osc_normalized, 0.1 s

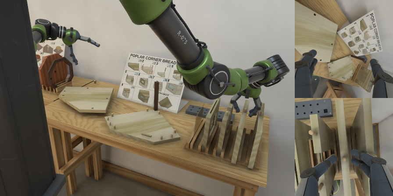R 566 -606 178, 25 -8 -97, -26 -97 1, 35, tips 0 -27 146, 12 26 147, -12 26 147. L 779 184 320, 40 -48 -78, 26 -76 60, 126, tips 0 75 145, 12 -74 147, -12 -74 147. Base. Camera -421 -355 654, 90 15 -42, 18 -98 2

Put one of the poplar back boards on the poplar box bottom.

[0.001, -0.001, -0.035, 0.000, 0.000, 0.000, 0.44, 0.000, 0.000, 0.000, 0.000, 0.000, 0.000, 0.000, 0.000, 0.000, 0.000, 0.000, 0.000, 0.000, 0.000, 0.000, -1.00, 0.000, 0.000, 0.000, 0.000, 0.000, 0.000, 0.000, 0.000, 0.000, 0.000, 0.000, 0.000]
